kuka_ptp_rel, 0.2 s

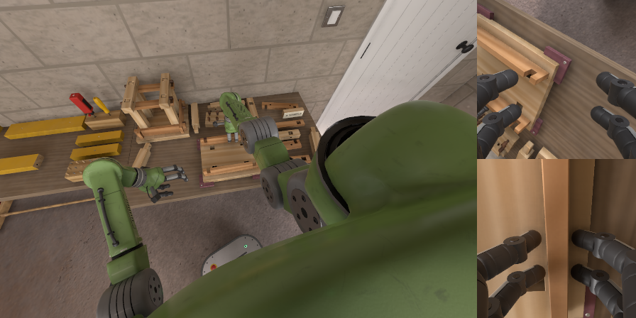R joints 12 32 39 4 26 -89 35, 620 -308 59, 1 0 -100, 94 -35 1, 26, tips 19 -21 146, 18 22 146, -18 21 146, -18 -19 146. L joints -5 -33 83 57 76 -127 -31, 443 39 199, 0 -50 -87, -1 87 -50, 69, tips 18 43 146, 18 -42 146, -18 -42 146, -18 43 146. Torso joints 800. Base. Head -31 59. Camera 92 -35 831, 43 -26 -86, -51 -86 0

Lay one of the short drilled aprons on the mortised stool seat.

R: PTP_REL {A1 0.00, A2 0.11, A3 -0.16, A4 0.01, A5 -0.01, A6 0.04, A7 -0.02}
R: GRIP(28.8)
R: SET_index({index_x 0.0, index_y -1.5, index_z 1.0})
R: SET_middle({middle_x 0.0, middle_y -0.9, middle_z 1.0})
L: PTP_REL {A1 -0.01, A2 0.06, A3 -0.03, A4 -0.05, A5 -0.01, A6 0.01, A7 -0.01}
L: GRIP(69.8)
